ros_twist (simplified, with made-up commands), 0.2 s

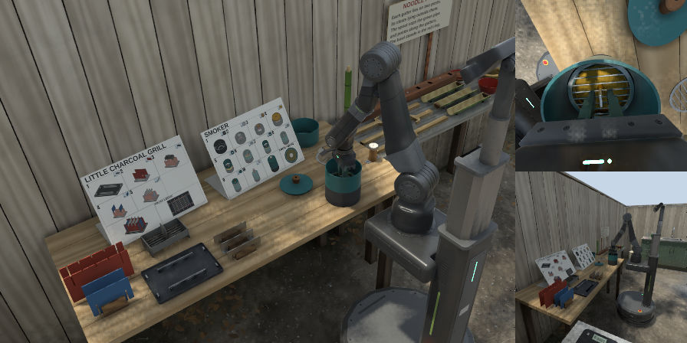R 378 41 98, 0 0 -100, 96 -27 0, 21. Base. Camera -793 1118 1331, 69 -41 -60, -55 -83 -8

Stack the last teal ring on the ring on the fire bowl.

twist: {linear: {x: 0.004, y: 0.002, z: 0.072}, angular: {x: 0.00, y: 0.00, z: 0.00}}
gripper: {position: 0.021}
cmd_vel: {linear: {x: 0.000, y: 0.000}, angular: {z: 0.00}}
